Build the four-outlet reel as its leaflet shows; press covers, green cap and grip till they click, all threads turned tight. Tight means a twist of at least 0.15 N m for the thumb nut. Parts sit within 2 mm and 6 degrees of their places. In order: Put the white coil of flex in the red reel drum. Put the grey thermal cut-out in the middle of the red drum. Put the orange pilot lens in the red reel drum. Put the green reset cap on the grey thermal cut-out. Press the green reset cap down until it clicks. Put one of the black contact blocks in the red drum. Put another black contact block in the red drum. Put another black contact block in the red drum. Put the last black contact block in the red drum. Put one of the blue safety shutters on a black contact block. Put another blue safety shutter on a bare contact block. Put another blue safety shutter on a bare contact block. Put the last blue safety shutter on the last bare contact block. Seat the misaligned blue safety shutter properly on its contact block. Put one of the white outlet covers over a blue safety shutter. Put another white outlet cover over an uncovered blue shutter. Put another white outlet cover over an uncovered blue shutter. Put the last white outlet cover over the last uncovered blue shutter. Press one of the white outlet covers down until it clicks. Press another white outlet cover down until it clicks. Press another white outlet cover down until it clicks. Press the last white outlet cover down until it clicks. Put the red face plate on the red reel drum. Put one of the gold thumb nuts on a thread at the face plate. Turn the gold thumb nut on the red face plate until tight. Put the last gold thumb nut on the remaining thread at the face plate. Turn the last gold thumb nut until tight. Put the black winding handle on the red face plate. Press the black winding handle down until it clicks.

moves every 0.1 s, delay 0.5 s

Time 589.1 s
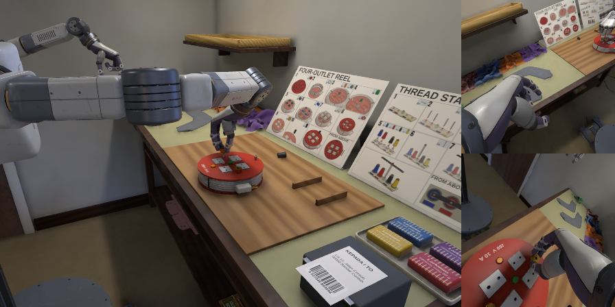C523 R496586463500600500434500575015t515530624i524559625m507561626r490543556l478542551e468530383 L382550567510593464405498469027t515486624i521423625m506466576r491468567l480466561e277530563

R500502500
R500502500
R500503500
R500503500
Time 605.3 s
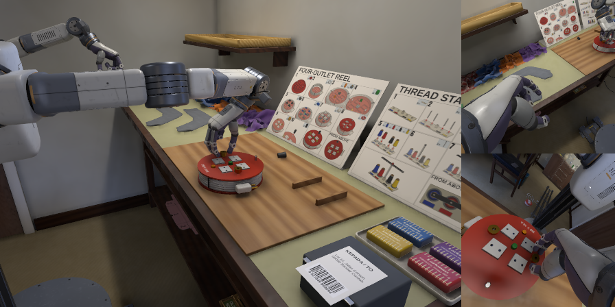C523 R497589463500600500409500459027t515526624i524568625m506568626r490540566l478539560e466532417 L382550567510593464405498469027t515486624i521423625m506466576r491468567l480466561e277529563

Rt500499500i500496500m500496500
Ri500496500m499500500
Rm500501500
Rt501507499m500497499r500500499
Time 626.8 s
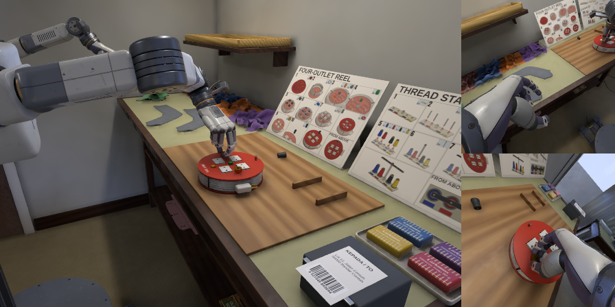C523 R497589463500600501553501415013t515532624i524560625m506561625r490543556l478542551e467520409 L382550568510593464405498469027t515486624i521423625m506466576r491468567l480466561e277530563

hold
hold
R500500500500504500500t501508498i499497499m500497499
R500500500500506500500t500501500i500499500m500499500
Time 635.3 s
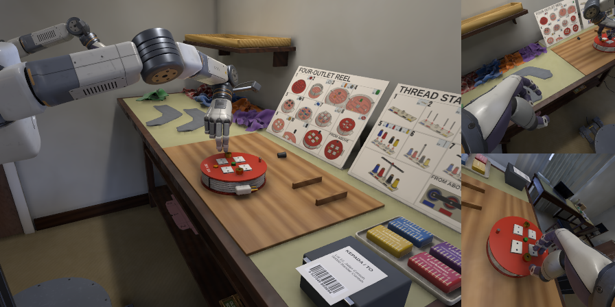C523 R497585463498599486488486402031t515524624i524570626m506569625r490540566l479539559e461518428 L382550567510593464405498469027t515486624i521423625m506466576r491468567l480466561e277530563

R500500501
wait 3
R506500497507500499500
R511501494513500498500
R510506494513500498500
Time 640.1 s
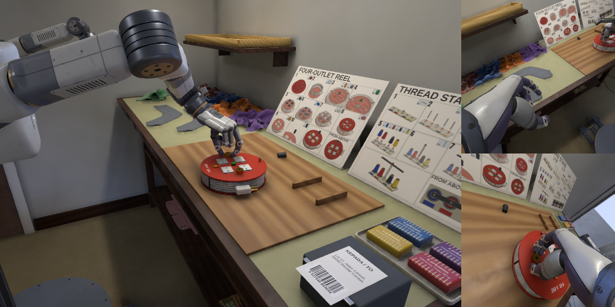C523 R500590463513599495593486467024t515527624i524566626m506566625r490540566l478539559e465511398 L382550567510593464405498469027t515486624i521423625m506466576r491468567l480466561e277530563

Rt503524490i497489495m500489494r500500497
Rt503527489i497487495m499487494l501500497
R500500500500509499500t504527489i497486494m499486494r500500497
R501499500500526499500t504526490r500500497l501500498
R502499501500541500500l500500498
R501500501500547500500i498486495r500500497l500500498e498515542
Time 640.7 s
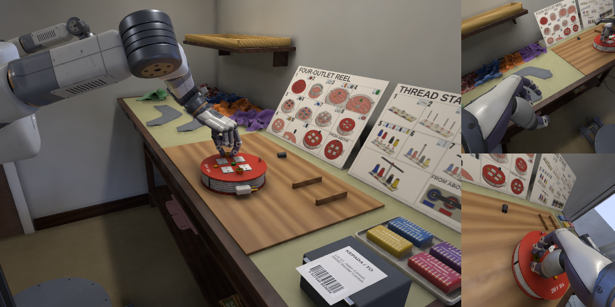C523 R500590463513599495593486467014t515532624i524560626m506562625r490540565l479539559e465511398 L382550567510593464405498469027t515486624i521423625m506466576r491468567l480466561e277530563

R501500501500548500500t508526489i498489496m500485493l500500498
R500499500500548500500t506522491i499493498r500501497l500501498
R499500499500539500500t508525490m499482491l500501498
R499500499500521500500m498480490l500501498
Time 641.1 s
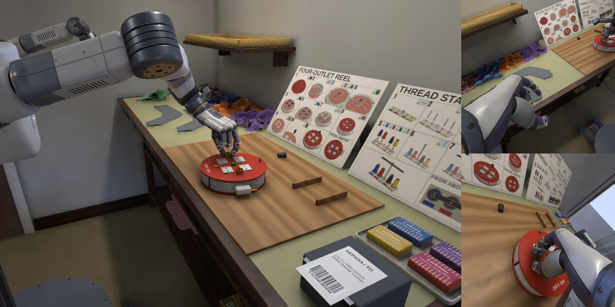C523 R500590463512599492584485448012t512533624i523558625m506562625r490540561l479539556e466513406 L382550567510593464405498469027t515486624i521423625m506466576r491468567l480466561e277530563

Rt504520492i498493497m498479490r499501498
R498499501500500500500t501517493m500487495l500501499
R499499502i498489496r499501499l500501499
Rt502514494r500502499
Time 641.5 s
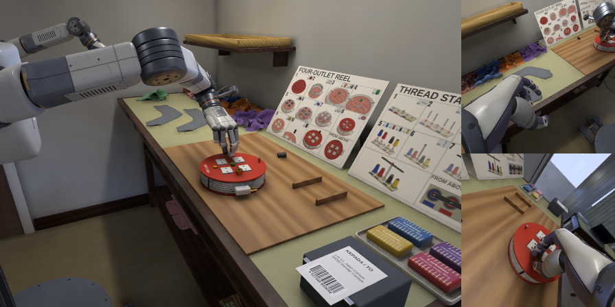C523 R501590463505599487537486408009t511535623i523552623m507565626r491540558l479540553e465521420 L383550568510593464405498469027t515486624i521423625m506466576r491468567l480466561e277530563

Rt501511495i498490496m500496498r500501500
Rt500503498i499497498m499500500r500500501l500499501
Rt499489502i501508500m500510502r500498506l501499503
Rt499480503i502515501m500516503r500498508l501498507
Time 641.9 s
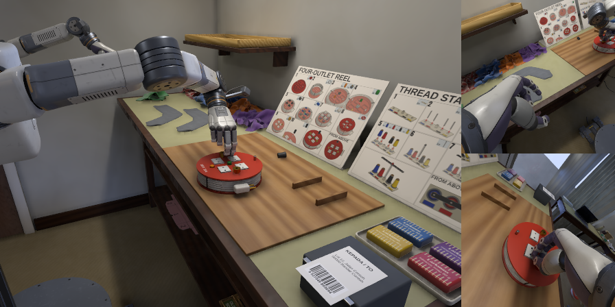C523 R500590462504599486526485405000t516546620i522553624m506552621r490541556l478541551e464522421 L382550567510593464405498469027t515486624i521423625m506466576r491468567l480466561e277530563

Rt499479504i500515502m500515503r500499505l500499505
Rt498480503
R500500500500500500500t499491501r500500502l500500502
Rt500498500i500501500
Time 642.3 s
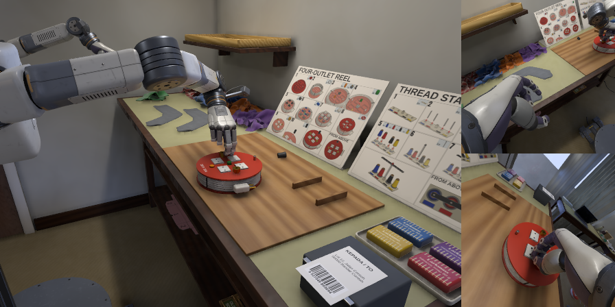C523 R500590463504599486526485405000t516545621i523554624m506554622r490542558l478541552e464522421 L382550567510593464405498469027t515486624i521423625m506466576r491468567l480466561e277530563

Rt500502500
Rr500500502l501500501
R500499499r500500501
R500492499
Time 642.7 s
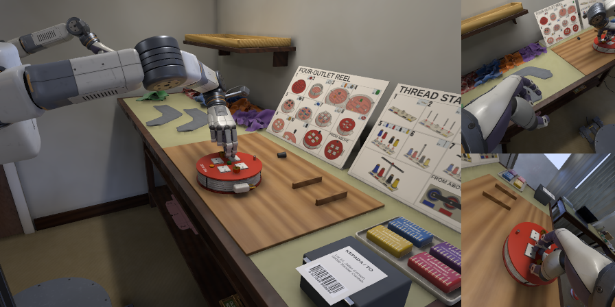C523 R500590463504599486527485405032t515522624i524569626m506569625r490541563l478540557e464522421 L382550567510593464405498469027t515486624i521423625m506466576r491468567l480466561e277530563

R500486500e498489499
R500486500e497486501
R500491500e497488503
R500496500e499496500
Re500499501
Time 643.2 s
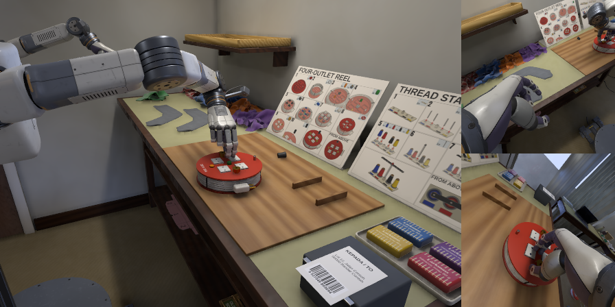C523 R500589463504599486526485405030t515524624i524569626m506569625r490540566l479539559e464521420 L382550567510593464405498469027t515486624i521423625m506466576r491468567l480466561e277530563

hold
hold
hold
R493500500507500502500
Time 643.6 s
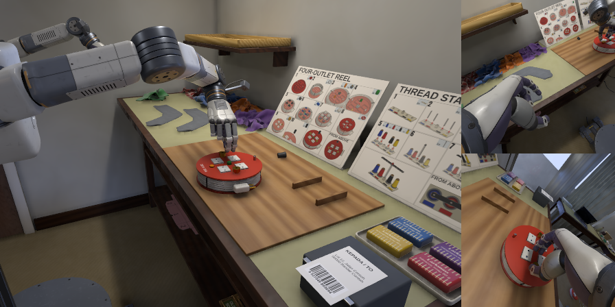C523 R500585463504599486527485405030t515524624i524569626m506569625r490540566l479539559e463517421 L382550568510593464405498469027t515486624i521423625m506466576r491468567l480466561e277530563

R488502501513500504500
R488507500512500503500
R493512500507500502500
R497511501
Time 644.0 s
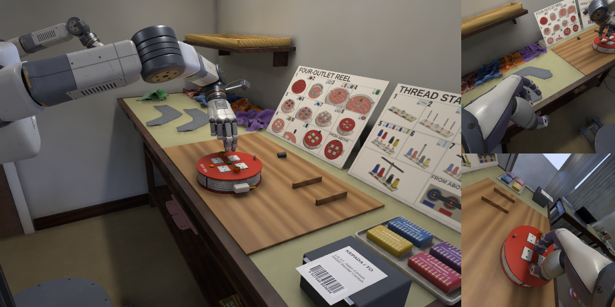C523 R500585463504599486526485405030t515524624i524569626m506569625r490540566l479539559e463517421 L382550567510593464405498469027t515486624i521423625m506466576r491468567l480466561e277530563

hold
hold
hold
hold
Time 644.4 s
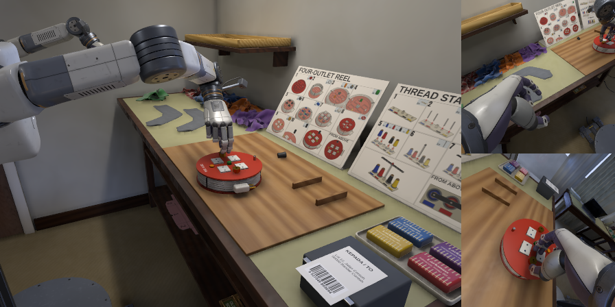C523 R496587463500600499527499404030t515524624i524569626m506569625r490540566l479539559e465517414 L382550567510593464405498469027t515486624i521423625m506466576r491468567l480466561e277530563

hold
Rt500504499i500497499m500498499
Rt501512497i499493498m500494498r500500498l500500499
R500500500500496500500t500505499i500497499m500497499r500500499l500499500
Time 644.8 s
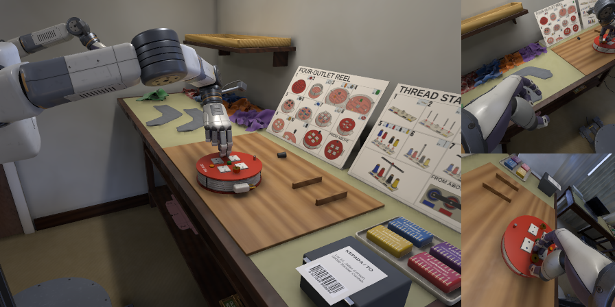C523 R496589464500600500527500404030t515524624i524569626m506569625r490540566l479539559e466518413 L382550567510593464405498469027t515486624i521423625m506466576r491468567l480466561e277530563

R500499500500489500500t501512497i499494499m500494498r500500498l500500498
R500499500500484500500t499494502i500503501m500503501r500500501l500500501
R500499500500481500500
R500499500500481500500t499490502i501504501e499490489
R500498500500480500500t500496501
R500498500500481500500t500499500
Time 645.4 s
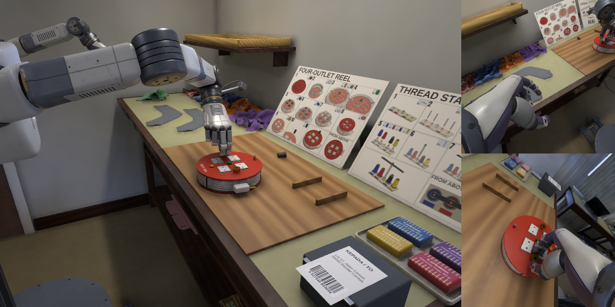C523 R496589464500600500530500405018t516532623i523565624m506565624r490540565l479539559e466517413 L382550567510593464405498469027t515486624i521423625m506466576r491468567l480466561e277530563

R500499500500481500500
R500500499500481499500
R499501500498480498500
R499502500497481496500
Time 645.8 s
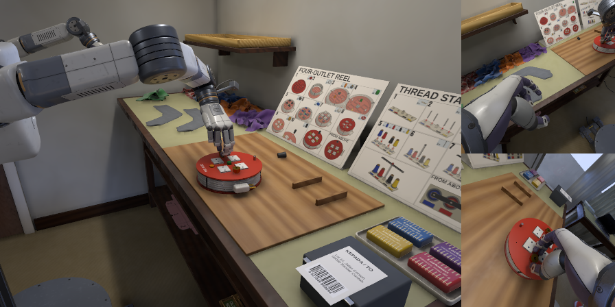C523 R496588464500600500552500415026t515526624i524567625m506567625r490540566l479539559e465514409 L382550567510593464405498469027t515486624i521423625m506466576r491468567l480466561e277530563

R499502501497481495500
R499503501497481495500e499494492
R499503500497481495500
R498503500498481495500
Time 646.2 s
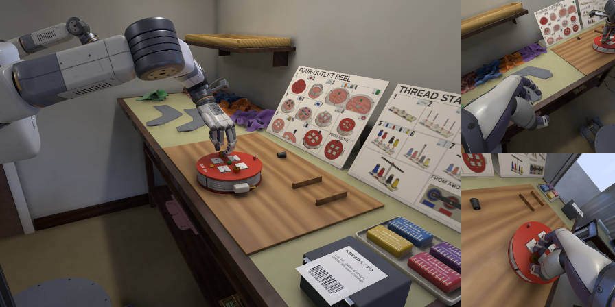C523 R496588464501600499573499431026t515526624i524567625m506567625r490540566l479539559e466513403 L382550567510593464405498469027t515486624i521423625m506466576r491468567l480466561e277530563

R498503500498481495500
R499502500499484496500
hold
hold
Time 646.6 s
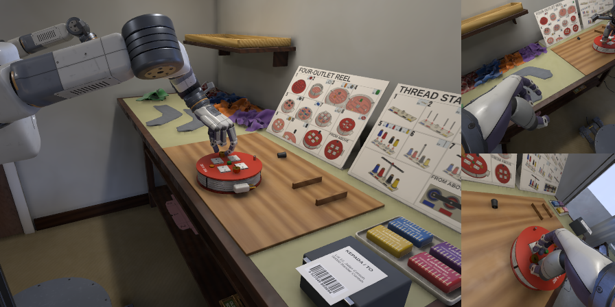C523 R496589464507600496588492453026t515526624i524567625m506567625r490540566l479539559e465511401 L382550567510593464405498469027t515486624i521423625m506466576r491468567l480466561e277530563

R500500500500500500500
hold
Rt500505500i500496500m500496500
hold
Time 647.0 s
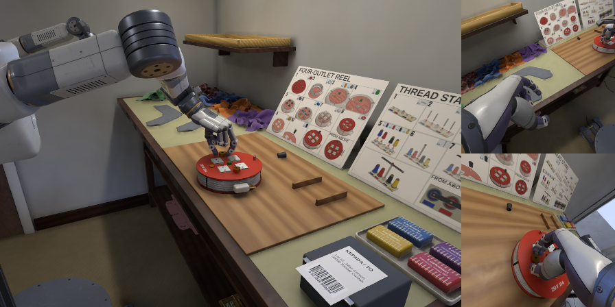C523 R496590464514599496596485474026t515526624i524567625m506567625r490540566l479539559e465511396 L382550567510593464405498469027t515486624i521423625m506466576r491468567l480466561e277530563

Rt500505500i500495500m500496500
Rt500505500i500495500m500496500
Rt500499500i500495500m500496500
Ri500499500m500496501
Rt500502499i499499499m501500500
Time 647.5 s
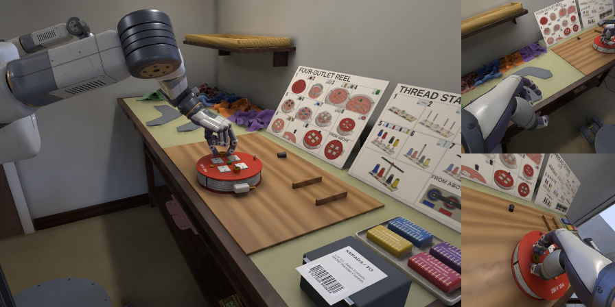C523 R496590464514599496596485475021t515529624i524564625m506565625r490540566l479539559e465510396 L382550567510593464405498469027t515486624i521423625m506466576r491468567l480466561e277530563

Rt501514496i499495498m500497498r500500499l500500499
Rt502523493i498489497m500492496r500500497l500500497
Ri498489497m499491496l501500497
R500500500500503500500r500500497
R501500500500518500500t503519494r500500497l501501498e500502518
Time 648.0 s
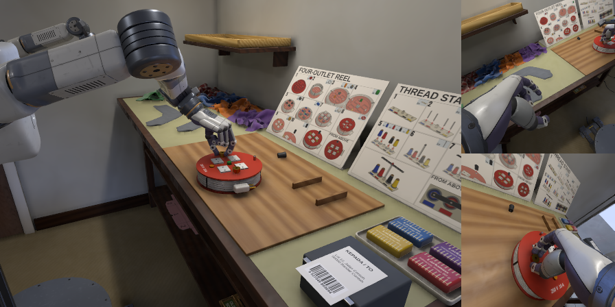C523 R496590464514599496596485475017t515529624i524561625m506561626r490540566l479539559e465510396 L382550567510593464405498469027t515486624i521423625m506466576r491468567l480466561e277530563

R502500501500534500500l501501498
R502500501500545500500t504521493i498489496m500491496r500500497l500500498e499511544
R501501501500546500500t507524491i498488495m500490495r500500497l500500498
R500500500499536500500t510527490i498488495m500487494l500500498
R500500500499525500500t511528489m499485493r500501497l500501498
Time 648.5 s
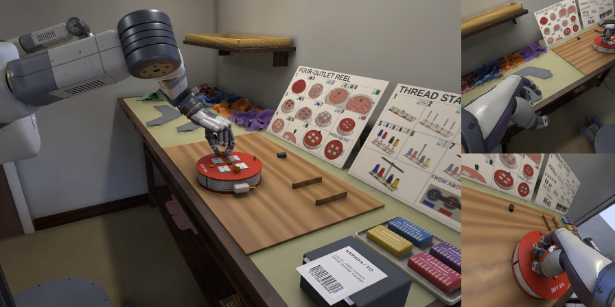C523 R496590464514599496595485472013t514533624i524560626m506560625r490540562l479539556e465511398 L382550567510593464405498469027t515486624i521423625m506466576r491468567l480466561e277530563

R500500499500517500500l500501498
R500500499500516500500t511526489e498504511
R500500499500515500500
R500500499500515500500t512525490r499501499l500501499
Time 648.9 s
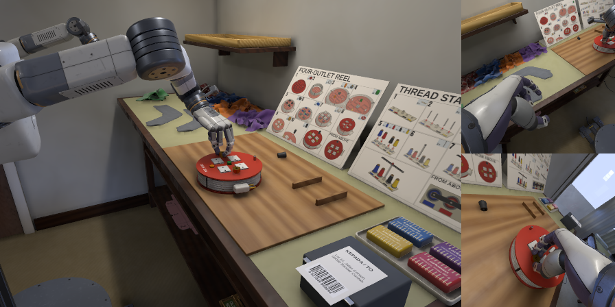C523 R496590464510599489565485426012t510533624i524557624m506562625r490540559l479540554e465516413 L382550568510593464405498469027t515486624i521423625m506466576r491468567l480466561e277530563

R500501499500510500500
hold
R500500500500500500500t514525489m500484492r500502499
hold
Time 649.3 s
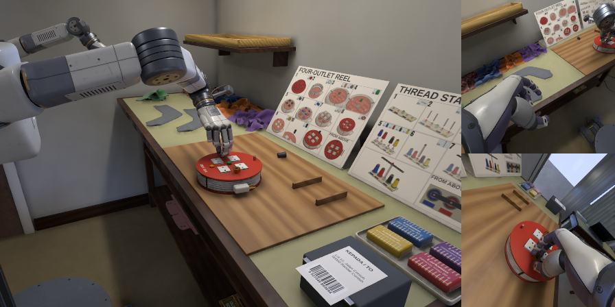C523 R496590464507599487545485412010t510535623i525557624m505562625r490541557l478541552e464518418 L382550568510593464405498469027t515486624i521423625m506466576r491468567l480466561e277530563

hold
hold
R500500499
Rt514524490
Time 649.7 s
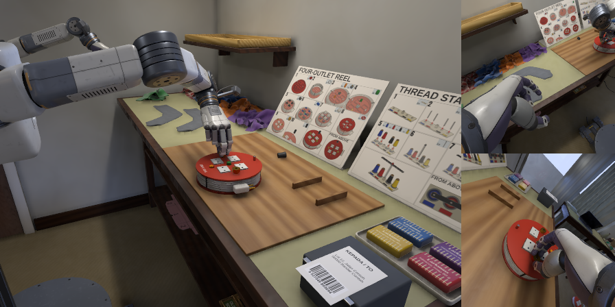C523 R496590464505599486534485407009t510535623i525556624m505562625r490542556l478542551e464519420 L382550568510593464405498469027t515486624i521423625m506466576r491468567l480466561e277530563

Rt507512497i498495499m501492497
Rt499500500i500501500m500501500
Rt500498500i500502500m500502500
Rt500496500i500505500m499504500
Rt503492500i501510500m500507499r500498502l500499502
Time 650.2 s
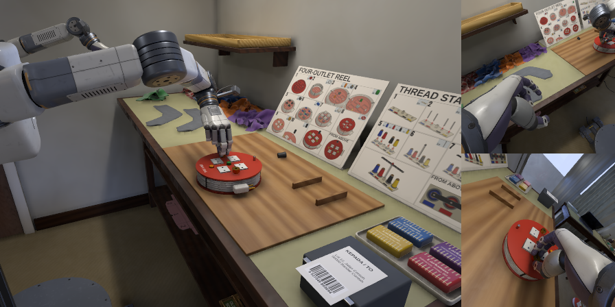C523 R496590464506599486536485408009t510535623i525556624m505562625r490543555l478542551e464519419 L382550568510593464405498469027t515486624i521423625m506466576r491468567l480466561e277530563

Rt505492501i499511501m501506500r500499504l500499503
Rt505495501i499509501m501502500r500498507l501498506
Ri499503501m501499500l500499504
R500498501m501498500r500499503
R500494500r500500502l500500502
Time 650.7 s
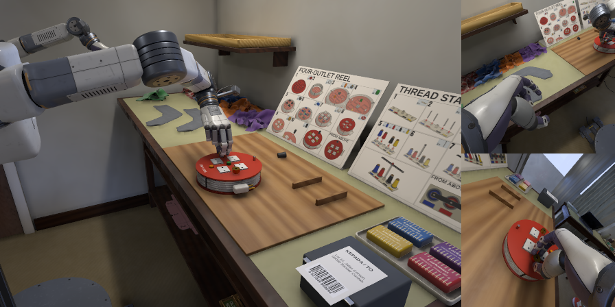C523 R496590464505599486535485408017t509531623i525559624m504566626r490543555l478542551e464519419 L382550567510593464405498469027t515486624i521423625m506466576r491468567l480466561e277530563

R500491500r500500502
R500490500e498491500
R500493500r500500502l501500501e498492502
Rl501500501e498494501
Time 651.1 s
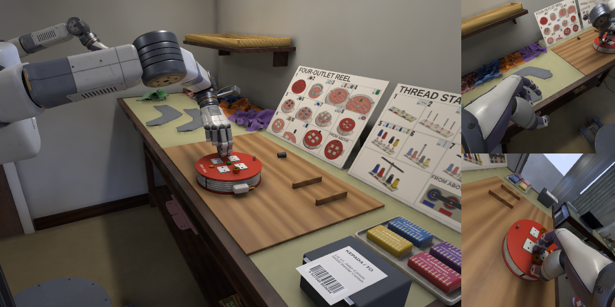C523 R496590464505599486535485408030t514525624i524569625m506569625r490541562l478540556e464519419 L382550567510593464405498469027t515486624i521423625m506466576r491468567l480466561e277530563

R500499500
Rr500499501l500499501
hold
R500498500
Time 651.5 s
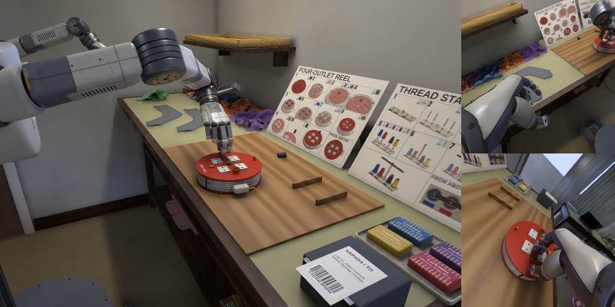C523 R496586464506599486535485408029t515525624i524568625m506568625r490541564l478540558e464516419 L382550567510593464405498469027t515486624i521423625m506466576r491468567l480466561e277530563

R500491500
R500483500
R500478500e495482500
R499480500e493479502
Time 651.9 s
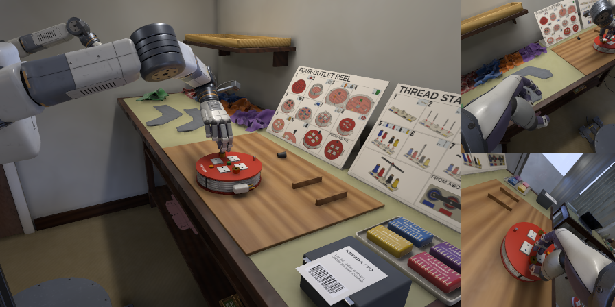C523 R496586464505599486535485408029t515525624i524568625m506568625r490540566l478539559e464516419 L382550567510593464405498469027t515486624i521423625m506466576r491468567l480466561e277530563

R500486500
hold
hold
hold
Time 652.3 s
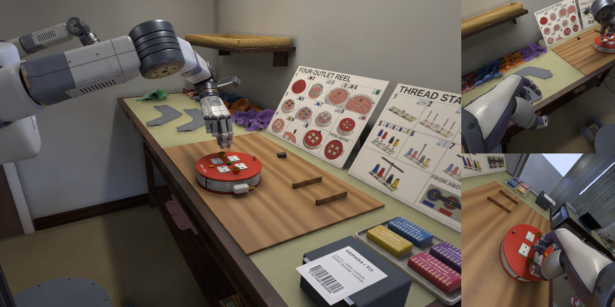C523 R496581464505599486535485408029t515525624i524568625m506568625r490540566l478539559e463513419 L382550567510593464405498469027t515486624i521423625m506466576r491468567l480466561e277530563

hold
B500500503
B502500511
B504499522
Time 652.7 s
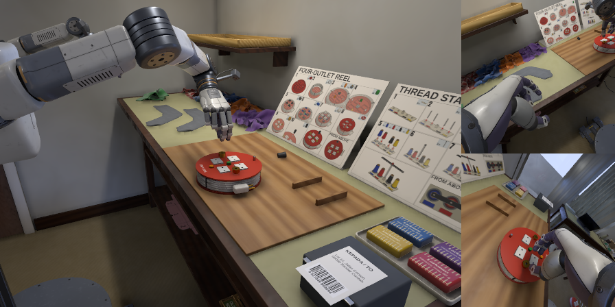C523 R496577464505599486535485408029t515525624i524568625m506568625r490540566l478539559e461509419 L382550567510593464405498469027t515486624i521423625m506466576r491468567l480466561e277530563

B506499534
B508499544
R499500501 B509499553
B511498562
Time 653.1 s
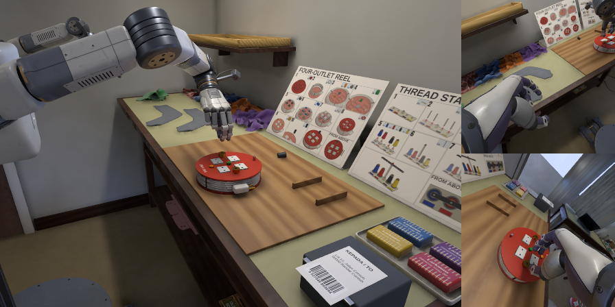C523 R496577466506599486536485408029t515525624i524568625m506568625r490540566l478539559e462509421 L381550568511593464405498467027t515486624i521423625m506466576r491468567l480466561e276530562

B512497569
B513496574
B514496578
B514495582
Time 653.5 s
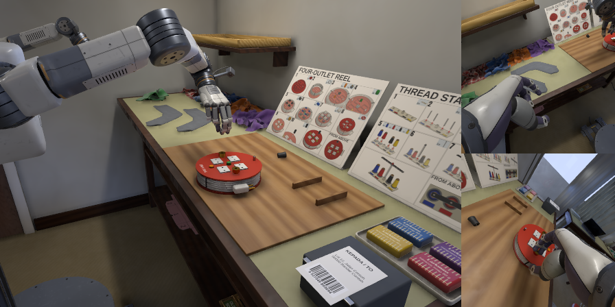C523 R494577486507599487547485413029t515525624i524568625m506568625r490540566l478539559e466509437 L368550573515593466410498456027t515486624i521423625m506466576r491468567l480466561e264530555

B514493582
B513492581
B513492578
B511493575
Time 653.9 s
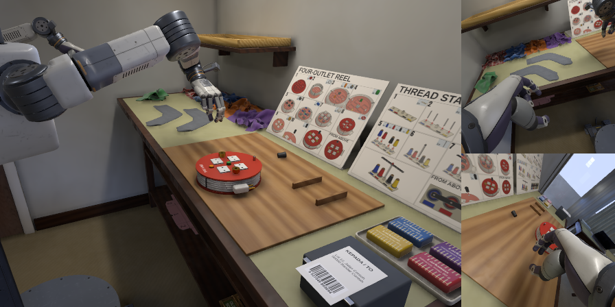C523 R485577519510599489564485425029t515525624i524568625m506568625r490540566l478539559e468509466 L343550578522593470421498438027t515486624i521423625m506466576r491468567l480466561e246530538

B510492570
B508493563
B507493554
B505494544
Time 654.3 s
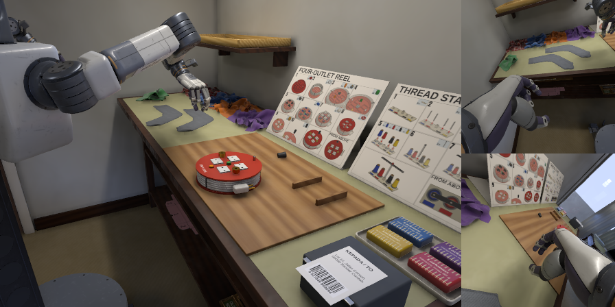C523 R468577552512599491580485442029t515525624i524568625m506568625r490540566l478539559e464509496 L317550576528593476438498421027t515486624i521423625m506466576r491468567l480466561e231530514

B504495535
B503497524
B501499512
hold
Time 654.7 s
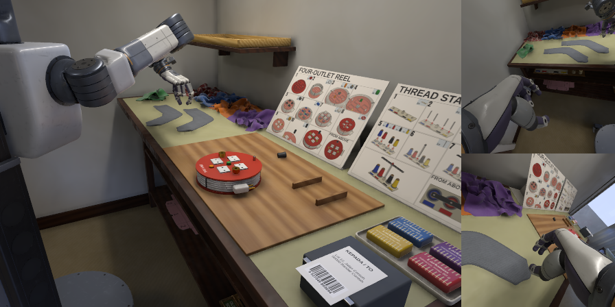C523 R450577574514599494590485458029t515525624i524568625m506568625r490540566l478539559e456509518 L296550569533593481454498411027t515486624i521423625m506466576r491468567l480466561e224530492

hold
hold
hold
hold
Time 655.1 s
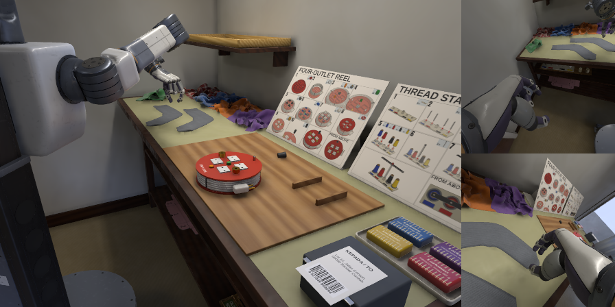C523 R441577581514599495592485465029t515525624i524568625m506568625r490540566l478539559e452509526 L289550565534593484461498408027t515486624i521423625m506466576r491468567l480466561e223530483

hold
hold
Rt500499500i499502500m500499499
Rt500491502i498512502m499489492
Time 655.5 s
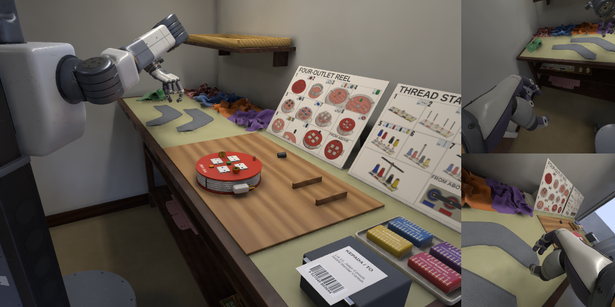C523 R442577581514599495592485465029t515525624i524568625m506568625r490540566l478539559e452509526 L289550565534593484461498408027t515486624i521423625m506466576r491468567l480466561e222530483

Rt500477502i496525502m499481477
Rt501468499i496532499m500477459
Rt500472497i494525496m500487460
Rt500483496i497513496
Ri496505498m501498492
Rm500500496
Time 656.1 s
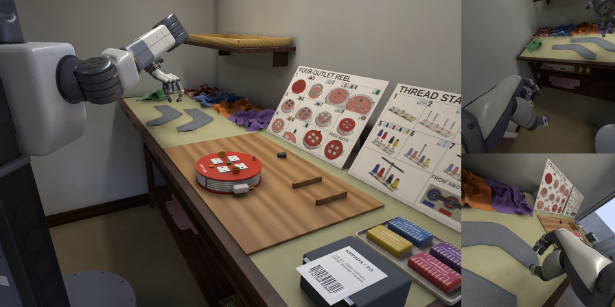C523 R442577581514599495592485465034t514520626i523576627m506562621r490540566l478539559e452509526 L289550565534593484461498408027t515486624i521423625m506466576r491468567l480466561e222530483

hold
hold
R507503494501497500500t500506502i499497501
R514505487503493501500t500518502i499488502
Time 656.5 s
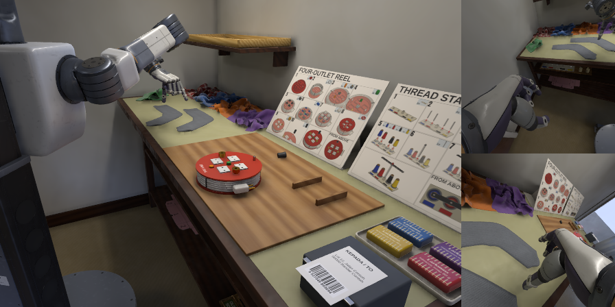C523 R442577581514599495592485465070t515489623i518603625m506544577r490540566l478539559e452509526 L289550565534593484461498408027t515486624i521423625m506466576r491468567l480466561e222530483

R525508478504488502500
R531509472505484503500i500487500
R536509468506482504500t500508499i500490499
R537506466506481505500t500511500i500490500e554495448
